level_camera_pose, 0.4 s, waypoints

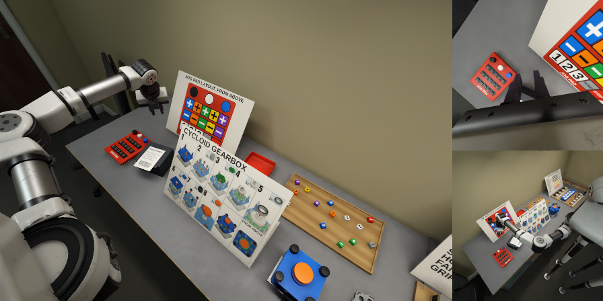R -281 538 710, -10 94 32, 96 0 29, 25. Base. Camera 727, 2 74 67, 100 -2 0
R430635427490594532596500529025 B500500500

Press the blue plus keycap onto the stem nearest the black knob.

R457623420507594534598499482025
